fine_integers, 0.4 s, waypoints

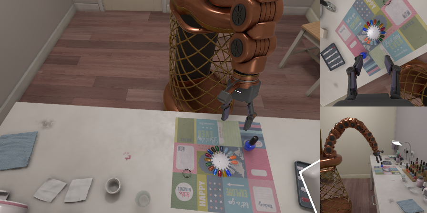R 619 -222 112, 36 -8 -93, -81 -52 -27, 58. Camera 852 -503 614, -56 12 -82, 26 97 -3
61943,-22220,11152,-25849,14788,-5503,5800

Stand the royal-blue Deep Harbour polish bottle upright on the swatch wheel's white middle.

65259,-15619,10593,-30428,9861,-4900,5800
